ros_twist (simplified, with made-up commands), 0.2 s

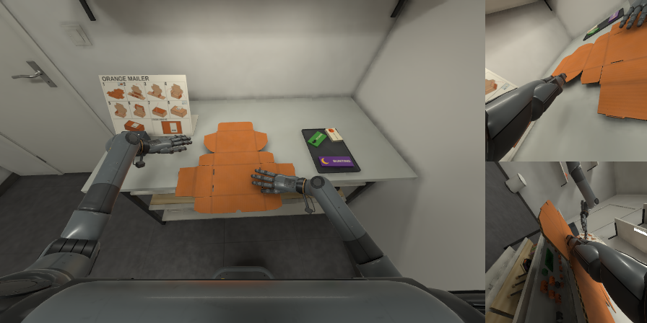R 500 -133 785, 48 32 -82, 9 91 40, 28, tips 57 103 74, 33 143 96, 6 153 101, -22 144 97. L 611 318 861, 15 -15 -98, -69 70 -21, 28, tips 58 -103 74, 33 -143 96, 6 -153 101, -22 -144 97. Base. Head 0 52. Camera 125 0 1445, 62 0 -79, 0 -100 0

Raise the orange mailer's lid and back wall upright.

right_twist: {linear: {x: 0.025, y: 0.003, z: 0.012}, angular: {x: 0.06, y: -0.71, z: 0.00}}
right_gripper: {position: 0.028}
right_thumb: {thumb_x: 0.000, thumb_y: 0.000, thumb_z: 0.000}
right_index: {index_x: 0.000, index_y: 0.000, index_z: 0.000}
right_middle: {middle_x: 0.000, middle_y: 0.000, middle_z: 0.000}
right_ring: {ring_x: 0.000, ring_y: 0.000, ring_z: 0.000}
left_twist: {linear: {x: 0.079, y: -0.012, z: -0.165}, angular: {x: 0.00, y: -0.21, z: -0.05}}
left_gripper: {position: 0.028}
left_thumb: {thumb_x: 0.000, thumb_y: 0.000, thumb_z: 0.000}
left_index: {index_x: 0.000, index_y: 0.000, index_z: 0.000}
left_middle: {middle_x: 0.000, middle_y: 0.000, middle_z: 0.000}
left_ring: {ring_x: 0.000, ring_y: 0.000, ring_z: 0.000}
cmd_vel: {linear: {x: 0.000, y: 0.000}, angular: {z: 0.00}}
head: {pan: 0.00, tilt: 0.00}
